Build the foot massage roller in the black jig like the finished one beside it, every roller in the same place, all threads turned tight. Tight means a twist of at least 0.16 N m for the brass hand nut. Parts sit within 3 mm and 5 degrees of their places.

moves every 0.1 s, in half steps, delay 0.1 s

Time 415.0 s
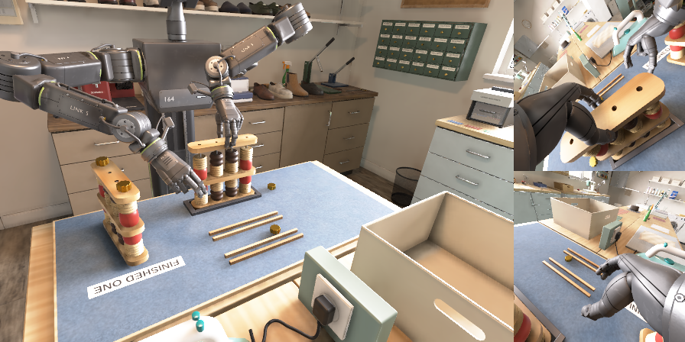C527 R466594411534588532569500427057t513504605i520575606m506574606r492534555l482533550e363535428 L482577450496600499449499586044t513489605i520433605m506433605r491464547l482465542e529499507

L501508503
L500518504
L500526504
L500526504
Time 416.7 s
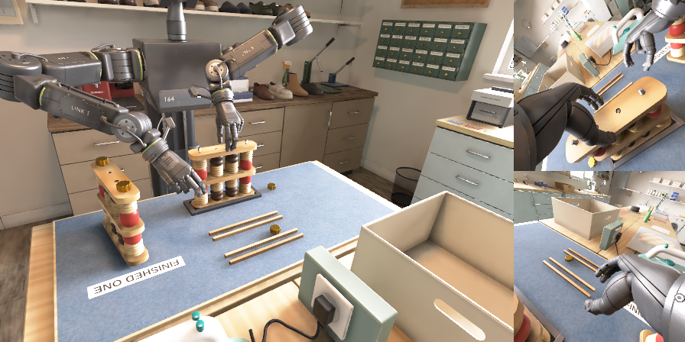C527 R466595411533589532570499429037t513516604i520568606m505565605r492534555l482533550e364535427 L483577450497600498450500587048t513491604i520431605m506431605r491465549l482466544e530499508

R537510504489476507500 L605440500500534500500t501478497i499511499m499511498r500501503l500500502e574496610
R552516506482466510500 L636460502500544500500t499503500i500498500m500499500r500500502l500500501e586524624
R568520508475456511500l500501500 L644502516499556497500e589550628
R575524508471450510500 L632546533499562497500e585582619
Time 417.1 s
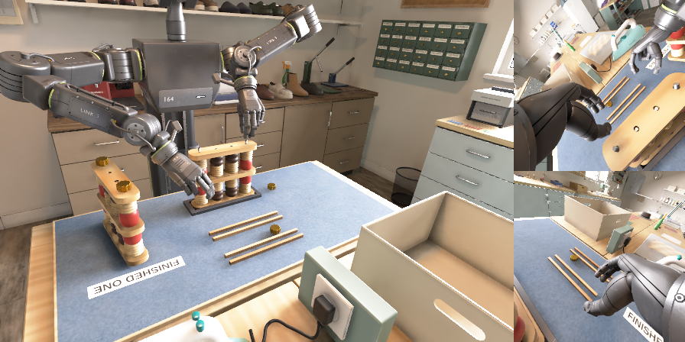C527 R474597411523593529581497442045t513511604i520568606m505568605r492534556l482532550e374534425 L502570450497600500471499596038t513484604i520434605m505434605r491466554l482467548e544501528

R576524509470446508500 L601588549499564497500i500498500r500500501l500500501e574604603
R576524509469446505500 L569618560498562496500l500500502e561622588
R576526509468446502500 L543636568499558495500e545624573
R575526508468446499500 L525642571499554495500e529612560
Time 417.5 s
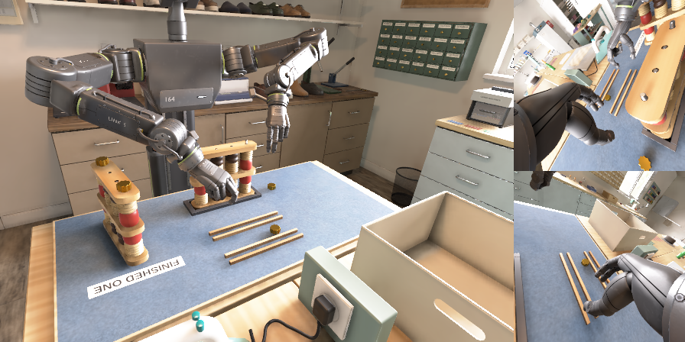C527 R485601412513597519594494467045t513510604i520568606m505568605r492534556l482533550e385536423 L516584457498600500503500600045t512489604i520432605m505432605r491466555l482467550e553514541

R575526508467446497500 L515638568499548497500e519596551
R574526509466448494500 L511624563499542497500e510576538
R574528509467448492500 L508600549499534497500e504558524
R572528508468448490500 L504572535499526497500
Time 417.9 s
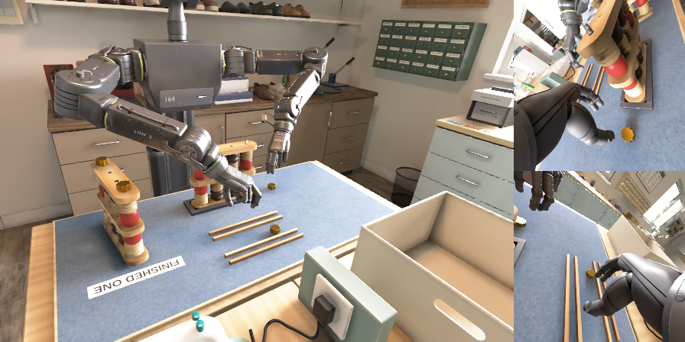C527 R500607413511599503599489503045t513510604i520568606m505568605r492534556l482533550e402545424 L520609469500600500533500594045t512489604i520432605m505432605r491466555l482467550e557534552

R570528507471448487500 L501540522
R569528506472450485500
R562526505473454484500 L498504503500502500500
R555522505477458484500
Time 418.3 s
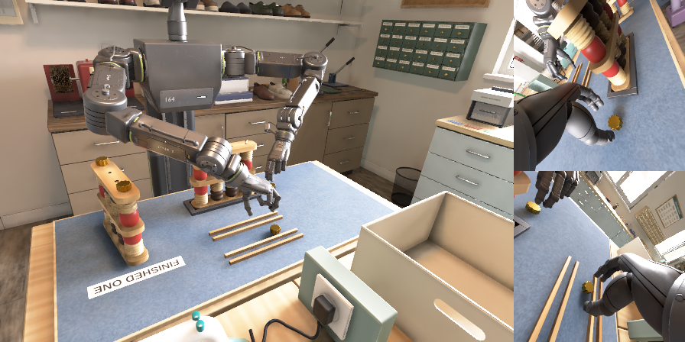C527 R511611413518598492594485531045t513510604i520568606m505568605r492534556l482533550e411553427 L520614471501600500539500592045t512489604i520432605m505432605r491466555l482467550e557536553

R542518504482466487500
R528512503487476490500
R515506502492486493500
hold
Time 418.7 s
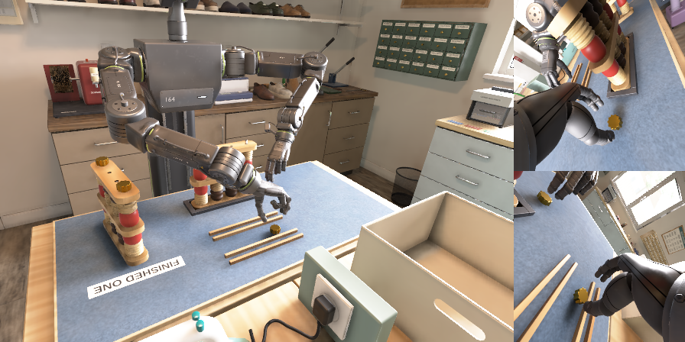C527 R518614413527596487585483549045t513510604i520568606m505568605r492534556l482533550e420559433 L520614471500600500539500592045t512489604i520432605m505432605r491466555l482467550e557536553

hold
hold
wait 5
R493498500 L494498499
hold
